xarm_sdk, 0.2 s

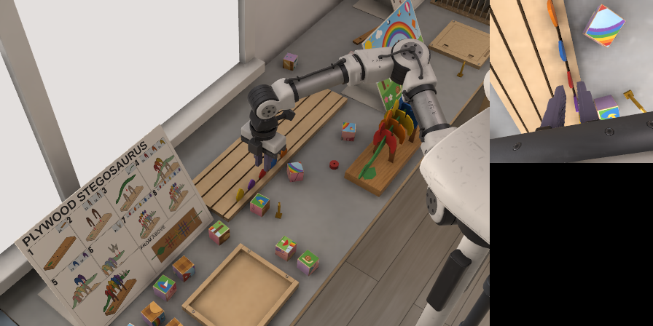R 688 173 72, -1 0 -100, -97 -26 1, 18. Base. Camera -103 800 1232, 53 -38 -75, -59 -81 -1
arm.set_servo_cartesian([687.8, 172.5, 71.5, 179.6, -0.1, -74.8])
arm.set_gripper_position(137)
base.move(0.0, 0.0, 0.0)

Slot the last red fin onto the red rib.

arm.set_servo_cartesian([689.2, 172.7, 61.5, 179.8, 0.0, -74.7])
base.move(0.1, 0.0, 0.0)
